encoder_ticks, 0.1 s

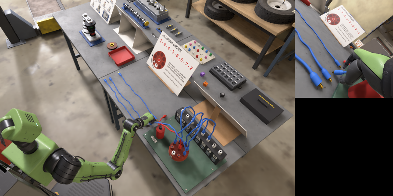R joints 24 16 110 -81 3, 607 -285 870, 25 -25 -94, 96 -8 28, 16, tips 15 25 124, 15 69 125, 6 43 74, -10 40 66. Torso joints 599. Base. Camera 10 -635 2113, 49 31 -81, 54 -84 0
2319,2229,3298,1123,2078,16,15,25,124,15,69,125,6,43,74,-10,40,66,599,0,0,2048

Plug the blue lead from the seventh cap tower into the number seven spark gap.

2285,2225,3291,1206,1997,16,15,25,124,15,68,125,6,44,74,-10,40,65,599,0,0,2048
